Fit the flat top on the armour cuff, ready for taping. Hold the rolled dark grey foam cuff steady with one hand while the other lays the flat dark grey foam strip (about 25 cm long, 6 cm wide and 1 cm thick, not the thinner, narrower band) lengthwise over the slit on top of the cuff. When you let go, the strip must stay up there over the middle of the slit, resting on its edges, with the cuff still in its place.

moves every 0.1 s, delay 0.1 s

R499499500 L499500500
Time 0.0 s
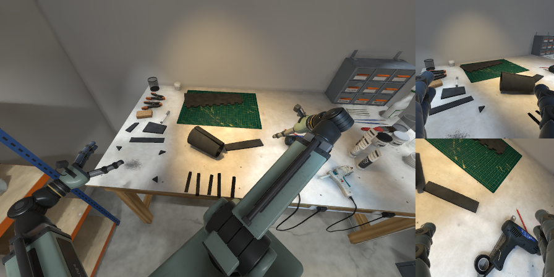C548 R589624383490573568580466549126t500425646i512574647m488574647e577588327 L402624344549507587587505450126t500575645i512426647m488426647e391619274

R498501502499502501500 L503503503
R496504506498506502500 L508508509
R494509511496510503500 L516514516499500500500
R491512516495514504500 L523520522
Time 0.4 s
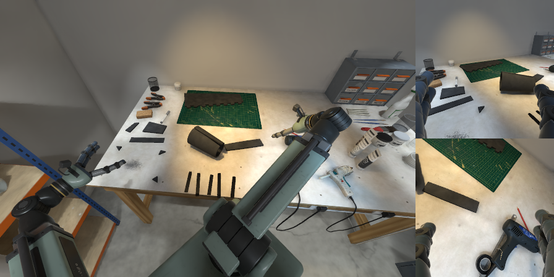C548 R588626385493574567584468545126t500425646i512574647m488574647e575588328 L405626346549507587587505450126t500575645i512426647m488426647e393620276

R489516519494518505500 L530525527498500501500
R486519522494522506500t500501500i500499500m500499500 L536530530498500501500
R484522523494525506500t500504501i500497501m500497501 L541534533497499502500
R482524523494527506500t500515505i500489504m500489504 L545536534497498502500
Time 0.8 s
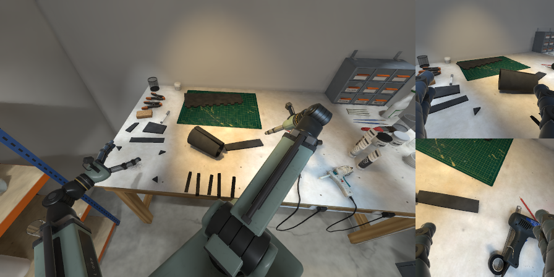C548 R585633392503579561594477525126t500426646i512573647m488573647e567591336 L416636356549509587587505450126t500575645i512426647m488426647e401627284

R480526522495529506500t500504500i500496500m500496500 L549537534497496502500
R478527521496529506500t500502499i500497499m500497499 L551537532497495502500
R476528519497530506500t500501498i500503498m500503498 L553537530497494502500
R475528517498530505500t500507501i500495501m500495501 L555536527497493503500
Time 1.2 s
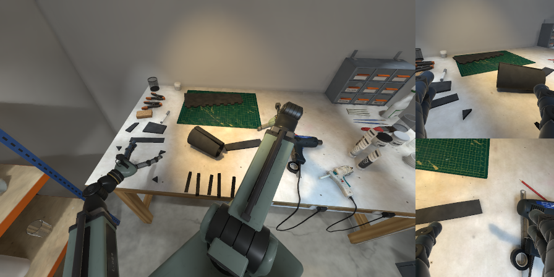C548 R578642399517583553599485493117t500433647i512567647m488567647e556597345 L434649368545513589589505454126t500575645i512426647m488426647e417635292

R473529516498531505500t500502499i500496499m500496499 L557536524496491503500
R473530516499531504500t500503499i500490499m500490499 L559535521496490504500
R472531516499532504500t500507498i500492498m500492498 L561533517494489504500
R471532516499533504500t500508499i500490499m500491499 L563531513493488505500
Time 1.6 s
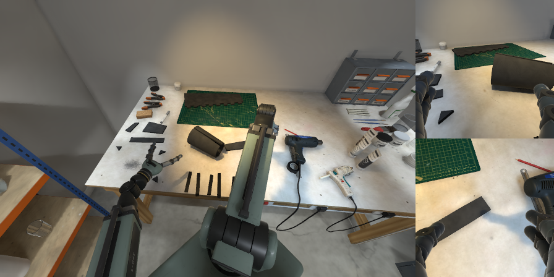C548 R569653404530585543590489458102t500439646i512558647m488558647e543604354 L454662376534519592593507464126t500575645i512426647m488426647e437642296

R471532517498534504500t500507500i500496500m500496500 L563527506492488505500
R471533518498534504500t500506500i500494500m500494500 L562523500491488505500
R473531518498533504500t500506500i500494500m500494500 L558519494489488505500
R476528517498530504500t500507500 L553517489487489506500
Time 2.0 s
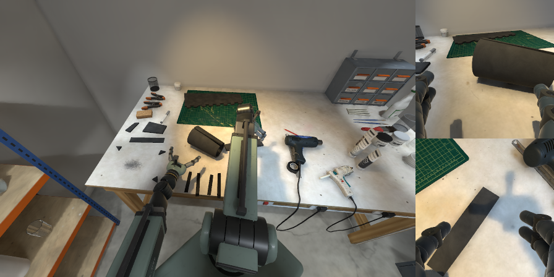C548 R560665410540588527567491427086t500448646i512551646m488551646e532612369 L475670377519530593597510477126t500575645i512426647m488426647e460643297

R479524515498526503500t500506500i500495500m500495500 L546515485487491506500
R482520512498523502500t500499500i500496500m500496500 L539515483488493506500
R485517510498519502500t500510500i500488500m500488500 L531512484489496505500
R487513508499515502500t500501499i500498500m500498500 L523509486490497504500
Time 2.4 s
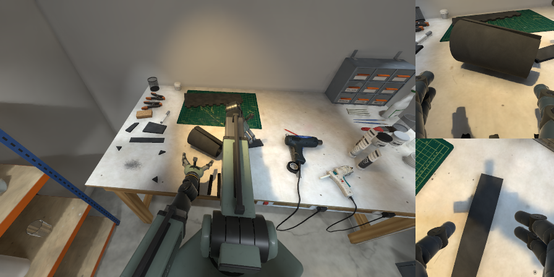C548 R554673414543589512544491410075t500452646i512545646m488545646e525617382 L489676372508544589598514485126t500575645i512426647m488426647e477641295

R491508505499509501500t500501500i500498500m500497500 L515506490
R495504502t500498500i500504500m500503500 L508503494496499501500
R498501500500501500500t500499500
hold
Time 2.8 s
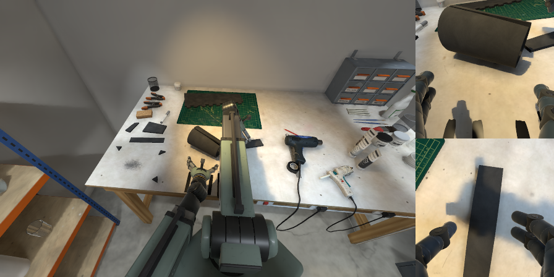C548 R552675415543590508536491407073t500454646i512544646m488544646e524619386 L493678369505550587598515486126t500575645i512426647m488426647e481640294

hold
Rm500501500
hold
R499498500
R498497500 L498498500
hold
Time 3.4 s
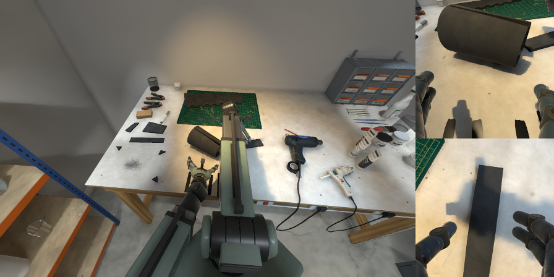C548 R552675415543590508536491407074t500454645i512545646m488545646e524619385 L493678370505550586598515485126t500575645i512426647m488426647e481640294

hold
hold
hold
R502505500
R507514500
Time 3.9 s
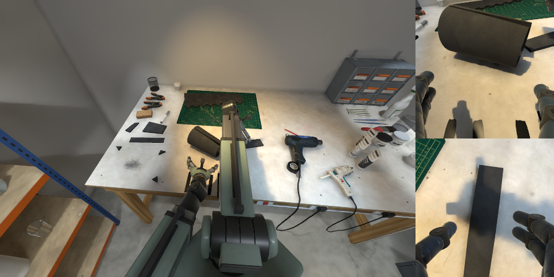C548 R552675416543590508536491407074t500454645i512545646m488545646e524619385 L492677370505550586598515485126t500575645i512426647m488426647e481639294

R512523501500501500500
R515528502
R515529502
R512527501
